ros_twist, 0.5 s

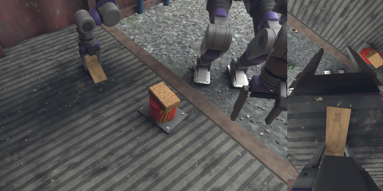R 198 -640 19, -8 -6 -99, 60 -80 0, 60. L 566 -52 211, 0 0 -100, 0 -100 0, 80. Camera 955 -291 691, -66 -9 -74, -14 99 0

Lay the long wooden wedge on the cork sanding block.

right_twist: {linear: {x: 0.032, y: 0.026, z: 0.091}, angular: {x: 0.00, y: 0.00, z: 0.00}}
right_gripper: {position: 0.050}
left_twist: {linear: {x: 0.000, y: 0.000, z: 0.000}, angular: {x: 0.00, y: 0.00, z: 0.00}}
left_gripper: {position: 0.080}
